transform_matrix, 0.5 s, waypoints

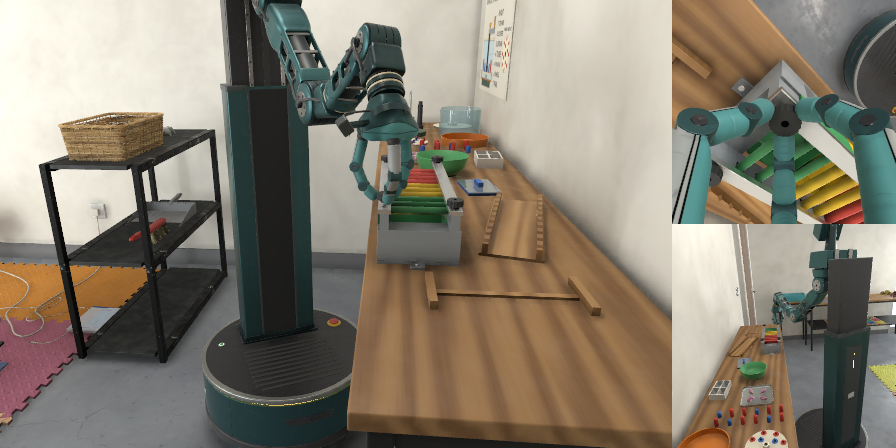R 639 31 123, 0 0 -100, -99 17 0, 21, tips 0 -18 152, 17 10 152, -17 10 152. Base. Camera 1378 -324 355, -89 32 -33, 34 94 -1
matrix: -0.171 -0.985 -0.005 0.639 -0.985 0.171 -0.002 0.031 0.003 0.004 -1.000 0.123; gripper: 0.021; thumb: 0.000 -0.018 0.152; index: 0.017 0.010 0.152; middle: -0.017 0.010 0.152
base: 0.000 0.000 0.000

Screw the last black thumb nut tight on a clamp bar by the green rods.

matrix: -0.671 -0.742 -0.005 0.640 -0.742 0.671 0.002 0.031 0.002 0.005 -1.000 0.117; gripper: 0.006; thumb: 0.000 -0.008 0.148; index: 0.006 0.003 0.146; middle: -0.004 0.002 0.145
